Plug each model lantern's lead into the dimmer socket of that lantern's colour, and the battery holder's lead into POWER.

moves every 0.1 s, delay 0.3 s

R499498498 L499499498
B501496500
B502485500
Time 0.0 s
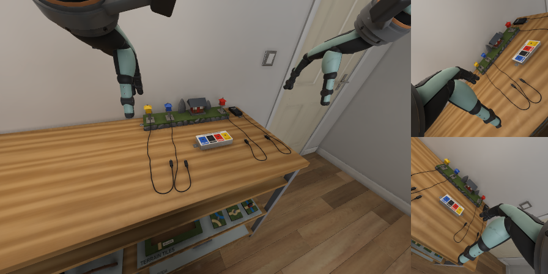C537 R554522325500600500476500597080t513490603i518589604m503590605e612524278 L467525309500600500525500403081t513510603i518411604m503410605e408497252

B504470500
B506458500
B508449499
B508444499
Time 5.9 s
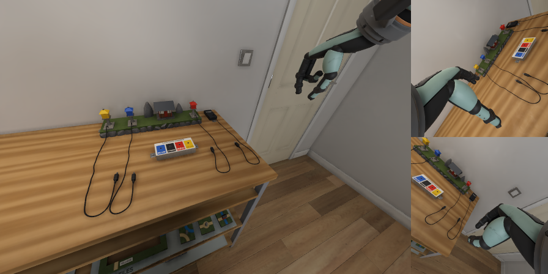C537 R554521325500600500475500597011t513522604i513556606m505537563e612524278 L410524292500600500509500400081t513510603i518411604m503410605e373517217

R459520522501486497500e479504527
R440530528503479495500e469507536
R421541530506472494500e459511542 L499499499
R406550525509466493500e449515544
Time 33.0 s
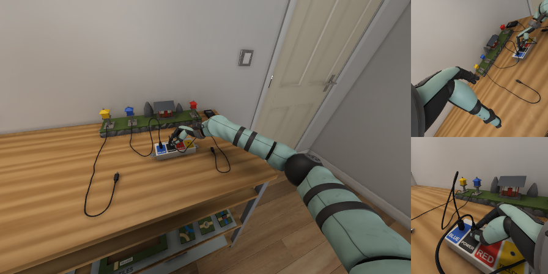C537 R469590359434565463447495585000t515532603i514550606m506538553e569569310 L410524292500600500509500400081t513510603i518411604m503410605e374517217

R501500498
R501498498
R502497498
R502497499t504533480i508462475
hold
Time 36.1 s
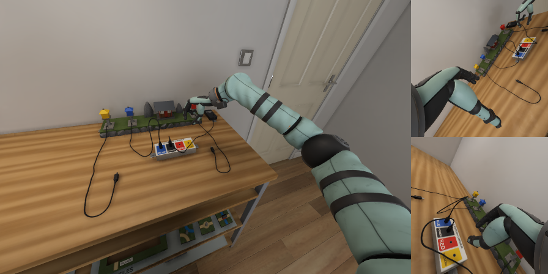C537 R489565363467594495415472544012t513522605i513557605m506536562e574553310 L410524292500600500509500400081t513510603i518411604m503410605e374517217

R520504495514490494500
R519506495514490494500
R519509496514491494500
R518511496513491494500
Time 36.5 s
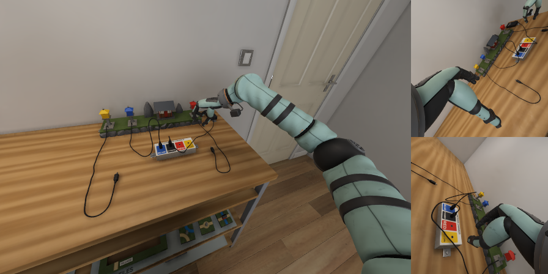C537 R498566362475596512407473525012t513522605i513557605m506536562e581554308 L410524292500600500509500400081t513510603i518411604m503410605e374517217

R516513496513491494500
R514515496514491494500
R512518496514491494500
R511520496514491494500
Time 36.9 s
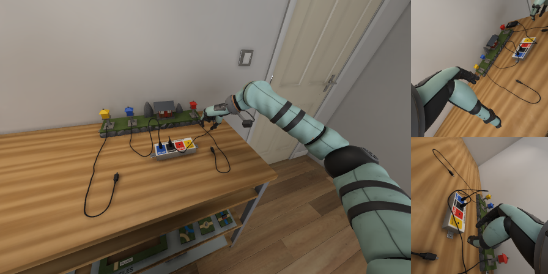C537 R506571362481594529403479507012t513522605i513557605m506536562e588557305 L410524292500600500509500400081t513510603i518411604m503410605e374517217

R508522496514491494500
R506524497514491494500
R504526497514492494500
R503525497513492495500
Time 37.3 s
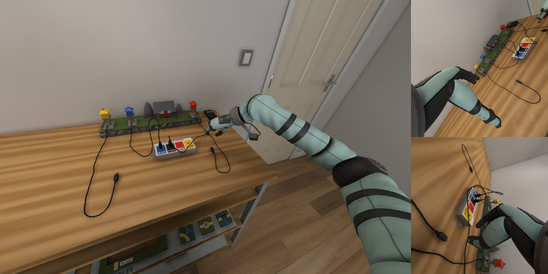C537 R511579361485587547401488489012t513522605i513557605m506536562e594562301 L410524292500600500509500400081t513510603i518411604m503410605e374517217

R502520498508495497500
R501514499503498498500
R500507499
R500501499500500500500
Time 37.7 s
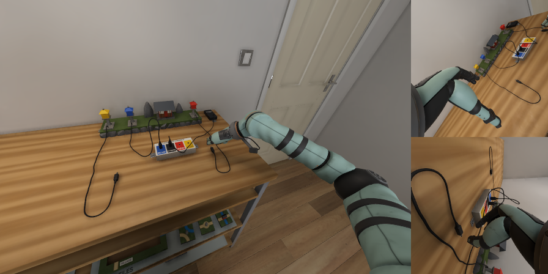C537 R512590360485577561403500476012t513522605i513557605m506536562e597569298 L410524292500600500509500400081t513510603i518411604m503410605e374517217

hold
hold
R500505499
R500511499
R500512500
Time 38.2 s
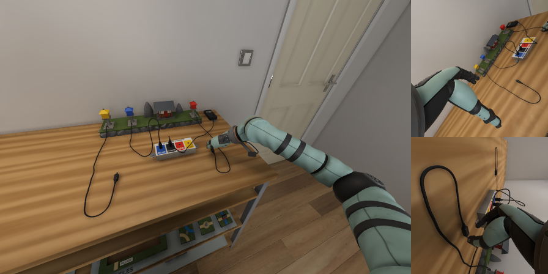C537 R512594361485577562403501475012t513522605i513557605m506536562e597571297 L410524292500600500509500400081t513510603i518411604m503410605e374517217

R500511499
R500506498
R500501499
hold
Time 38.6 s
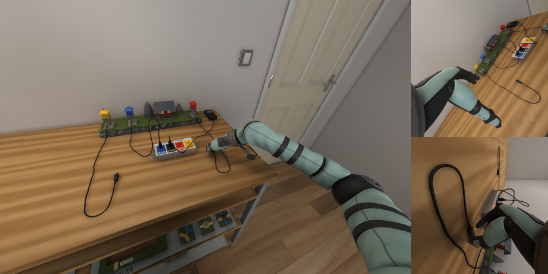C537 R512598361485577562403501475012t513522605i513557605m506536562e597573297 L410524292500600500509500400081t513510603i518411604m503410605e374517217

hold
Rt501503500i501498500
Rt501505500i501496500
Rt501506500
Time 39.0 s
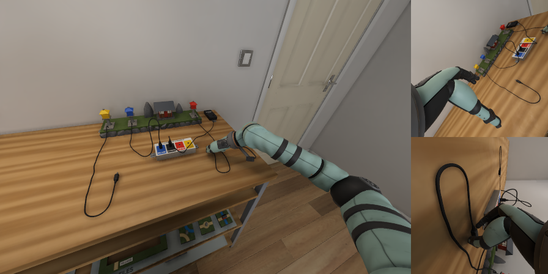C537 R512599361485577562403501475012t512522605i512557605m506536562e597575297 L410524292500600500509500400081t513510603i518411604m503410605e373518217

Rt501506500i501495500
Rt501505500i501495500
Rt501505500i501494500
Rt501506500i501493500
Rt500506500i501492500
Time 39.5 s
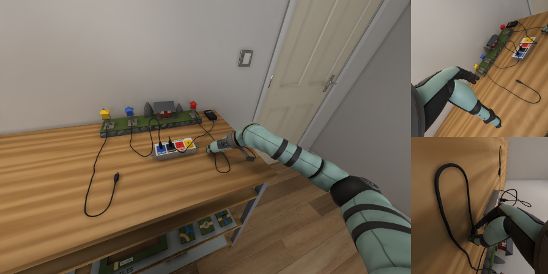C537 R512599361485577562403501475007t512526605i512555605m506536562e597575297 L410524292500600500509500400081t513510603i518411604m503410605e374518217

Ri501491499
Rt501509497i502488496
Rt502517493i504480492m500500498
Rt503523488i505473487m500500497
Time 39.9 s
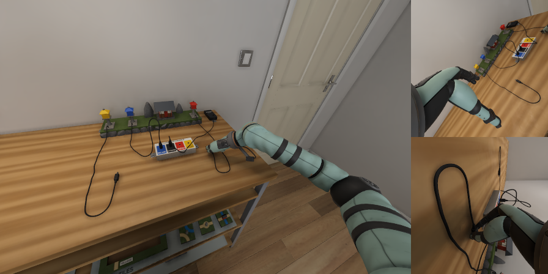C537 R512599361484577562403501475001t513531605i512553607m506536562e597575297 L410524292500600500509500400081t513510603i518411604m503410605e374518217

hold
Rt502522490i504472488m500500497
Rt503522490
Rm500500497
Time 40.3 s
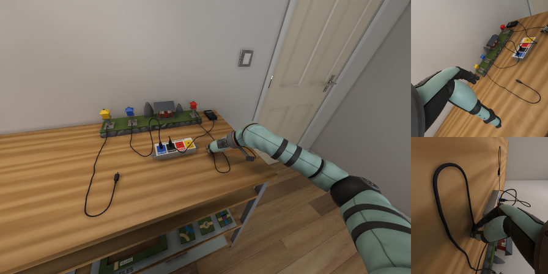C537 R512599361484576562403501475000t513534604i514552607m506536560e597575297 L410524292500600500509500400081t513510603i518411604m503410605e374518217

hold
R502500500
R502494500498501500500i505472487m500500498
R502487500496503501500
